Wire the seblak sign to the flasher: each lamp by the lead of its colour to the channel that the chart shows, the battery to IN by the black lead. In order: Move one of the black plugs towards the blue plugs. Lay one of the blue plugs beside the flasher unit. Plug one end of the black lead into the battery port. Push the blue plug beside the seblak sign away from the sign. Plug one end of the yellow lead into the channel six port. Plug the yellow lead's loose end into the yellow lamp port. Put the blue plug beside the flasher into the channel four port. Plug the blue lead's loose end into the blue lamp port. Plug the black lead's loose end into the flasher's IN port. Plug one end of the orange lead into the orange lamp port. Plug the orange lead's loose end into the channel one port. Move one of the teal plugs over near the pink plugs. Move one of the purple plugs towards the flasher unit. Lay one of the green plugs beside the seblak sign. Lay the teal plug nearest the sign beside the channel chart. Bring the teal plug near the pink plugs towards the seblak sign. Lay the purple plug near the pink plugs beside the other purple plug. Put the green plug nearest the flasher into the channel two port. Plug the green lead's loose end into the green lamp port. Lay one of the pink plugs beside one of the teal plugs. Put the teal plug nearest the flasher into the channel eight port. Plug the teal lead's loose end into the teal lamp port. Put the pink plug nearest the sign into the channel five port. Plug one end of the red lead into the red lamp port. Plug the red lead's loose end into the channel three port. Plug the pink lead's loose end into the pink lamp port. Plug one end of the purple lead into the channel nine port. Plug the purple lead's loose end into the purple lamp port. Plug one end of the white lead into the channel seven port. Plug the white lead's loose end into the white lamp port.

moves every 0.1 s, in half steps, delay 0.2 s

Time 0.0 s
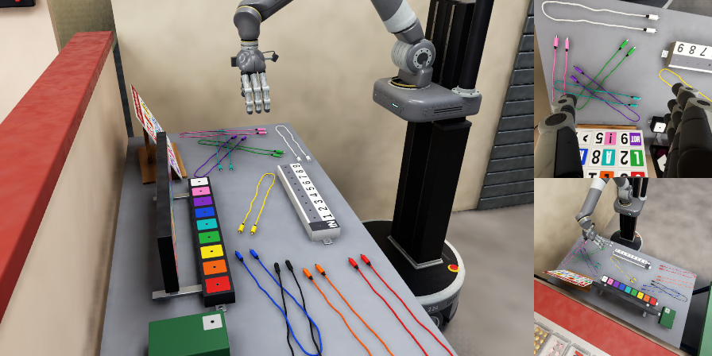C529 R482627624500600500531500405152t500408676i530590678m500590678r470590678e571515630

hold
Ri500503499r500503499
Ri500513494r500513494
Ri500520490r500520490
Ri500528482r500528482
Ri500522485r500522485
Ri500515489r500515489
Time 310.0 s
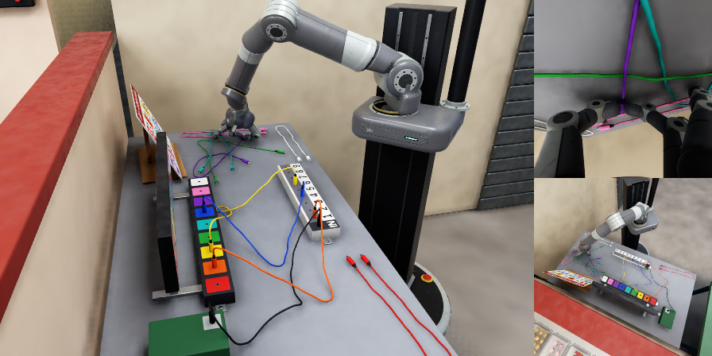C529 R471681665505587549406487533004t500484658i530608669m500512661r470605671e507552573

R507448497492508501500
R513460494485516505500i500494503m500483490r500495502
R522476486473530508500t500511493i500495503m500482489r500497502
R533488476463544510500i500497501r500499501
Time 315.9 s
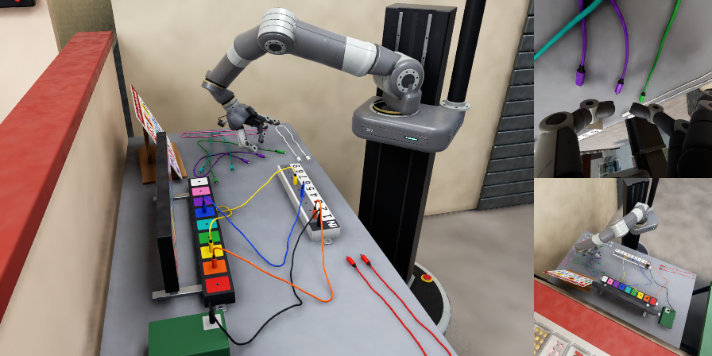C529 R489672624554584497539478589021t500476658i530624658m500521660r470622659e505559563

R502440499496494502500t500510495i500499501m500485492r500499501
R503420503488484503500t500500499i500503497m500499500r500503497
R504408505479472507500t500500501i500503497m500504503r500505496
R508402507470458511500t500497503i500505496
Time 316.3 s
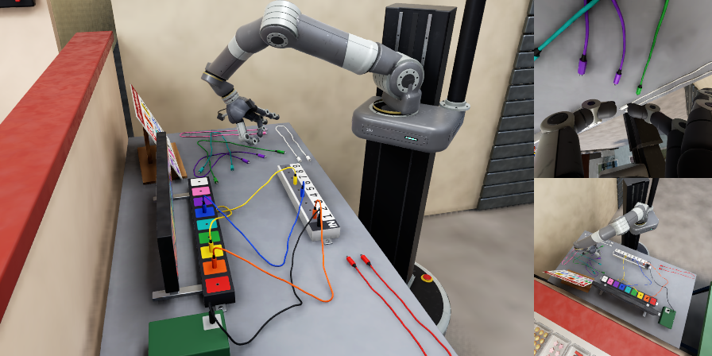C529 R489661624553585497536481591006t500482656i530620662m500511655r470620661e509549563

R510402509464446514500i500505496
R510402509463442516500r500501499
R511402510465440516500i500502498
R509406511467438515500
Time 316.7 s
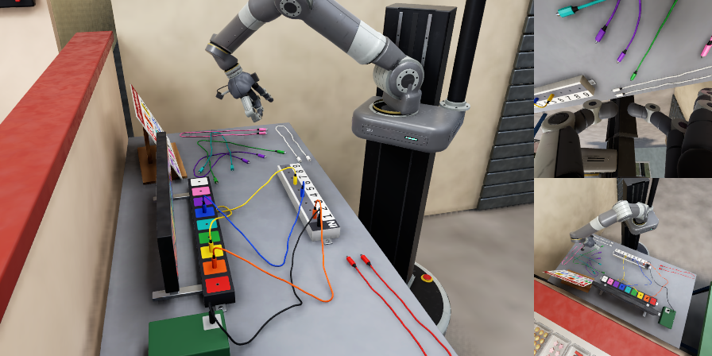C529 R491640626545589494502505600015t500480658i530624658m500518660r470625657e523528570

R509414509469438514500i500502498
R509430509471438513500
R509450509471436513500
R509472509472436510500
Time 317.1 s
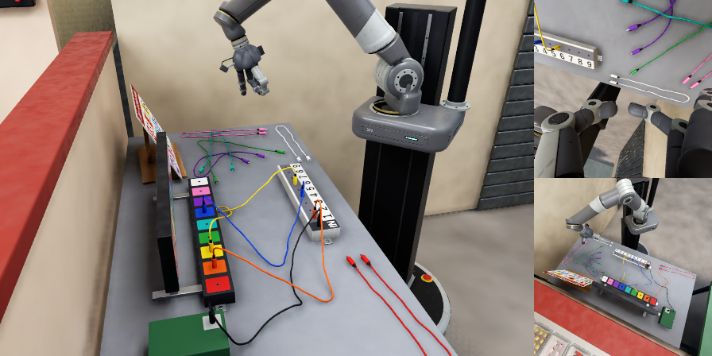C529 R492620628536593492454526585015t500479658i530623659m500518660r470625657e538515577

R509490509473436508500
R508498507472436506500
R509502509472436506500
R509512509469436505500
